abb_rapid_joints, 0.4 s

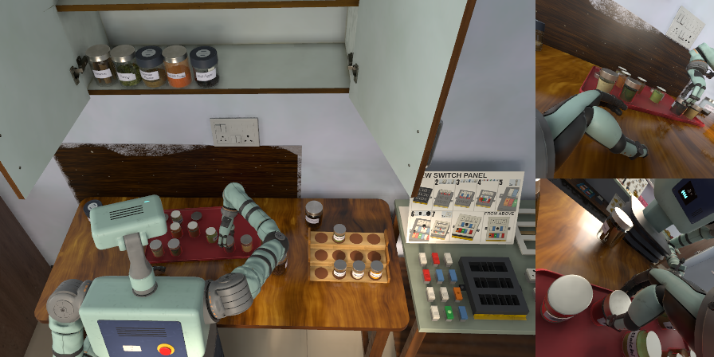R joints 68 40 -48 74 150 -136 -57, 496 -157 786, 0 0 -100, -91 42 0, 40, tips 13 11 104, 18 64 105, 4 64 105. L joints -21 11 -15 128 61 -34 35, 347 83 749, 24 -91 -34, -97 -26 0, 66, tips 13 0 105, 18 -79 106, 3 -78 105. Torso joints 165. Base. Camera -560 -408 2267, 68 5 -73, 4 -100 -4
T_ROB_R: MoveAbsJ [68.4,39.6,-47.9,74.1,150.2,-135.9,-57.1], vmax, fine, tool0;
T_ROB_R: g_MoveTo 40.5;
T_ROB_R: Set_thumb [13.2,11.1,104.5];
T_ROB_R: Set_index [17.9,64.0,105.2];
T_ROB_R: Set_middle [3.5,64.3,105.3];
T_ROB_L: MoveAbsJ [-20.7,11.1,-15.4,128.5,61.0,-34.3,34.7], vmax, fine, tool0;
T_ROB_L: g_MoveTo 65.8;
T_ROB_L: Set_thumb [12.6,-0.2,104.6];
T_ROB_L: Set_index [18.1,-79.0,105.7];
T_ROB_L: Set_middle [3.1,-78.2,105.0];
Set_torso [165.1];
Set_base [0.0,0.0,0.0];

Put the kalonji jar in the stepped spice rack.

T_ROB_R: MoveAbsJ [70.5,44.2,-47.3,79.2,153.0,-131.1,-50.3], vmax, fine, tool0;
T_ROB_R: g_MoveTo 25.4;
T_ROB_R: Set_thumb [13.8,23.6,102.6];
T_ROB_R: Set_index [17.6,55.4,104.1];
T_ROB_R: Set_middle [4.0,58.6,104.1];
T_ROB_L: MoveAbsJ [-20.8,11.1,-15.4,128.5,61.0,-34.3,34.6], vmax, fine, tool0;
T_ROB_L: g_MoveTo 66.2;
T_ROB_L: Set_index [18.0,-79.2,105.7];
T_ROB_L: Set_middle [3.1,-78.3,105.0];
Set_base [0.0,0.1,0.0];
